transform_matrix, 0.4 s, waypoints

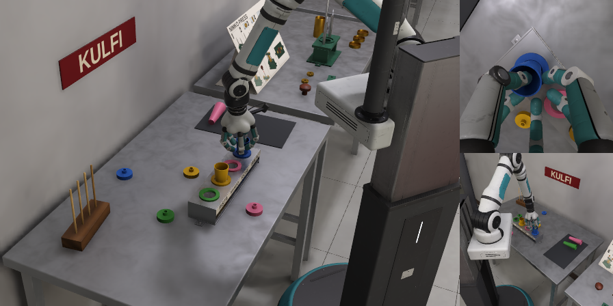R 308 381 106, 13 -16 -98, -57 79 -21, 32, tips 0 -24 147, 24 -7 147, 14 19 147, -14 19 147, -24 -8 146. Base. Camera -1091 1148 1123, 74 -39 -55, -44 -90 4
matrix: -0.812 -0.570 0.125 0.308 -0.584 0.795 -0.165 0.381 -0.005 -0.207 -0.978 0.106; gripper: 0.032; thumb: 0.000 -0.024 0.147; index: 0.024 -0.007 0.147; middle: 0.014 0.019 0.147; ring: -0.014 0.019 0.147; little: -0.024 -0.008 0.146
base: 0.000 0.000 0.000

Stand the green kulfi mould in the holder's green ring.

matrix: -0.807 -0.583 0.092 0.322 -0.591 0.795 -0.139 0.374 0.008 -0.166 -0.986 0.141; gripper: 0.048; thumb: 0.000 -0.032 0.147; index: 0.031 -0.010 0.147; middle: 0.020 0.026 0.146; ring: -0.019 0.026 0.146; little: -0.031 -0.010 0.146
